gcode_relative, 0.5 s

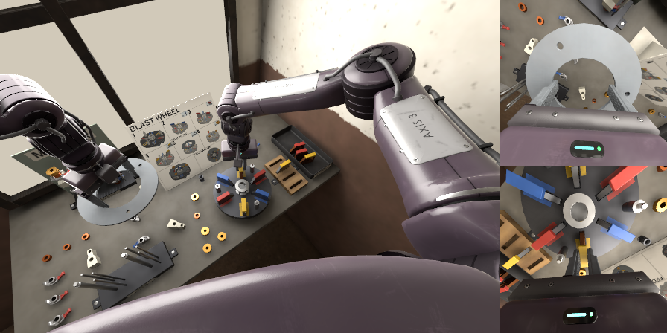R 531 -66 880, 0 0 -100, 12 99 0, 13. L 456 280 990, 0 0 -100, 81 -59 0, 96. Base. Camera 128 -13 1477, 55 -12 -83, -21 -98 0

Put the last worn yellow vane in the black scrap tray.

T1 G91 G1 X-0.2 Y-7.5 Z71.6 A-0.1 B0.0 C2.5 S0.4
T2 G91 G1 X0.0 Y0.0 Z0.0 A0.0 B0.0 C0.0 S110.0
